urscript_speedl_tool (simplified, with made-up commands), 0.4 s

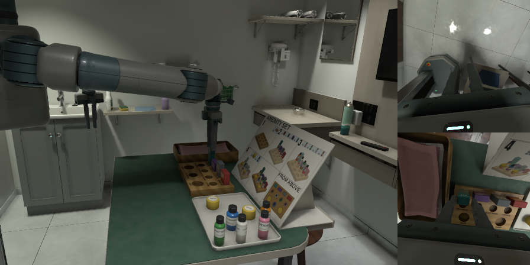R 65 413 1202, 1 100 0, 24 0 -97, 44. L -540 393 1424, 0 100 -1, 79 0 62, 22. Base. Camera 525, 1 28 96, 100 -2 0

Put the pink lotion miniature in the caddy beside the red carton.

right: speedl(in_tool([-0.051, 0.163, -0.048, 0.01, -0.01, -0.03]), a=5)
right: rq_move(168)
left: speedl(in_tool([0.000, -0.001, 0.000, 0.00, 0.00, 0.00]), a=5)
left: rq_move(212)
set_base([0.000, 0.000, 0.000])
